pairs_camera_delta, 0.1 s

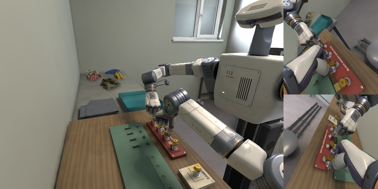R 72 124 802, -1 94 35, 16 35 -92, 14, tips 14 26 125, 15 66 126, 7 45 65, -10 41 57, -22 41 51. L 120 170 677, 0 94 34, 17 33 -93, 14, tips 16 -27 125, 16 -66 126, 7 -45 65, -10 -41 58, -22 -41 52. Base. Camera 457, 0 -94 -35

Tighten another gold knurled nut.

R: position x=+0 y=+0 z=+0 rotation rx=+0.2 ry=-26.3 rz=-9.8 grip=-2 thumb thumb_x=+0 thumb_y=+1 thumb_z=+0 index index_x=+0 index_y=-1 index_z=+0 middle middle_x=-1 middle_y=-2 middle_z=+5 ring ring_x=+0 ring_y=-1 ring_z=+5 little little_x=+1 little_y=-1 little_z=+6 | L: position x=+0 y=+0 z=+1 rotation rx=+0.5 ry=-26.1 rz=-9.2 grip=-1 thumb thumb_x=+0 thumb_y=+1 thumb_z=+0 index index_x=+0 index_y=+0 index_z=+0 middle middle_x=+0 middle_y=+1 middle_z=+7 ring ring_x=+0 ring_y=+0 ring_z=+4 little little_x=+1 little_y=+1 little_z=+4 | base forward=+0 left=+0 turn_left=+0.0
